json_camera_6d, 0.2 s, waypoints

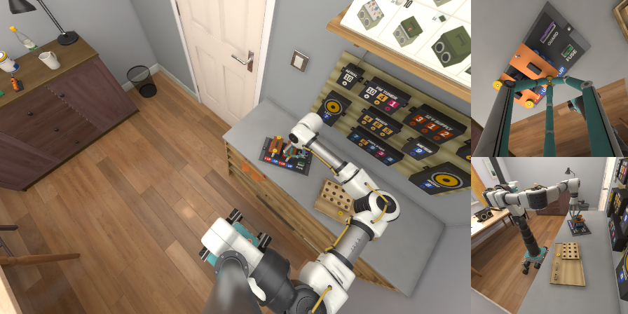R 305 -16 1030, 0 40 92, -19 90 -40, 9, tips 0 -11 199, 9 6 199, -9 6 199. Base. Camera 1045, 0 -40 -92
{"arm": {"position": [0.305, -0.016, 1.030], "rotation": [0.981, 0.177, -0.078, -0.193, 0.898, -0.395], "gripper": 0.009, "thumb": [0.000, -0.011, 0.199], "index": [0.009, 0.006, 0.199], "middle": [-0.009, 0.006, 0.199]}, "base": [0.000, 0.000, 0.000]}

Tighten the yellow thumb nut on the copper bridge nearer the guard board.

{"arm": {"position": [0.306, -0.015, 1.031], "rotation": [0.925, -0.350, 0.149, 0.381, 0.845, -0.375], "gripper": 0.009, "thumb": [0.000, -0.010, 0.200], "index": [0.009, 0.006, 0.200], "middle": [-0.009, 0.006, 0.199]}, "base": [0.000, 0.000, 0.000]}
